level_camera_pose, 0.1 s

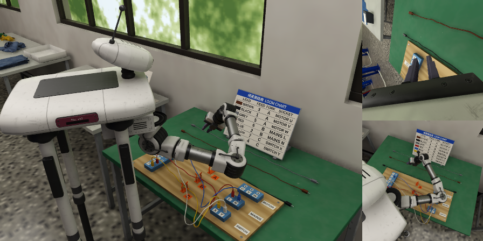R 99 897 1534, -47 75 46, 82 57 -8, 21. Base. Camera 1080, -2 48 88, 100 5 0
R525724633453575546582557492021 B500500500

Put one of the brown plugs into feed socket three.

R521726643453574548586550508021
